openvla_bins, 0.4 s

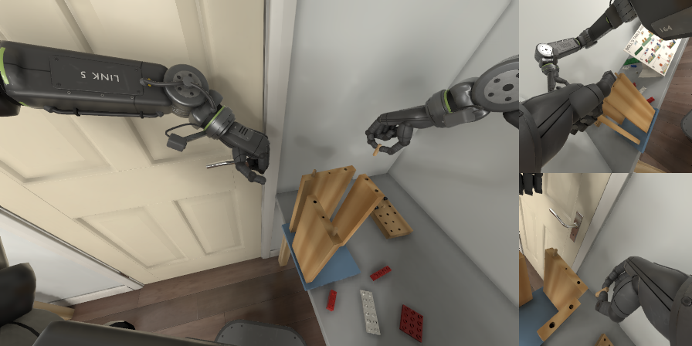R 268 -54 429, -14 74 66, -51 -63 59, 0, tips 14 29 90, 16 45 92, 5 37 55, -8 36 49, -18 34 44. L -3 6 394, 19 71 68, -94 -7 34, 0, tips 61 -72 58, 17 -35 53, 4 -34 53, -8 -31 49, -18 -31 46. Base. Camera 1399, 0 -68 -73

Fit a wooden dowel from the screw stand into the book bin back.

75 140 106 128 91 89 0 128 128 128 128 128 128 128 128 128 128 128 128 128 128 128 128 128 128 128 128 128 0 128 128 128 128 128 128 128 128 128 128 128 128 128 128 128 128 128 128
